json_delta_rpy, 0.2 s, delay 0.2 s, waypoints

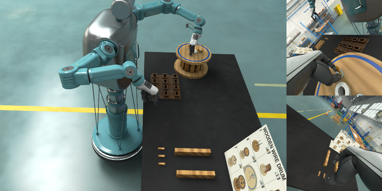R 364 -416 1164, 0 1 -100, 100 -1 0, 26, tips 16 18 124, 15 75 125, 6 43 74. L 487 293 1025, 0 0 -100, 1 100 0, 3, tips 17 -34 123, 16 -62 124, 6 -43 68. Base. Camera 582 -1382 2157, -18 70 -69, 96 28 2

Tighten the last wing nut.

{"right": {"position": {"x": -0.6, "y": 0.2, "z": -1.0}, "rotation": {"roll": 0.3, "pitch": 0.3, "yaw": -0.1}, "grip": 0.26, "thumb": {"thumb_x": 0.8, "thumb_y": 0.4, "thumb_z": -0.4}, "index": {"index_x": -0.1, "index_y": 0.2, "index_z": 0.0}, "middle": {"middle_x": 0.0, "middle_y": 0.1, "middle_z": -0.8}}, "left": {"position": {"x": -0.9, "y": 0.0, "z": -0.1}, "rotation": {"roll": 0.0, "pitch": 0.1, "yaw": -45.4}, "grip": 0.08, "thumb": {"thumb_x": -1.9, "thumb_y": 3.8, "thumb_z": 0.8}, "index": {"index_x": -0.5, "index_y": -1.7, "index_z": 0.2}, "middle": {"middle_x": 0.1, "middle_y": 0.3, "middle_z": 2.0}}, "base": {"forward": -0.1, "left": -0.4, "turn_left": 0.0}}
